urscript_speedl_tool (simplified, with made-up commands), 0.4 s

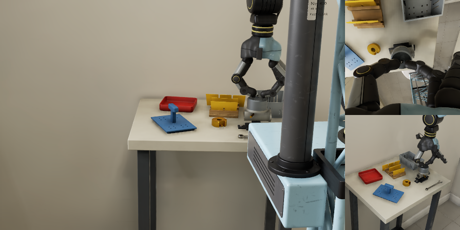R 251 468 1590, -1 100 0, 97 1 -23, 10, tips 0 -18 158, 30 125 157, 0 16 160, -30 124 157. Camera 1426, 0 31 95, 100 -1 0

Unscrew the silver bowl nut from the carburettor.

speedl(in_tool([0.000, -0.001, 0.000, 0.00, 0.00, 0.05]), a=5)
rq_move(242)
set_thumb([0.000, 0.005, 0.000])
set_index([0.000, 0.000, 0.000])
set_middle([0.000, -0.004, -0.001])
set_ring([0.000, 0.000, 0.000])
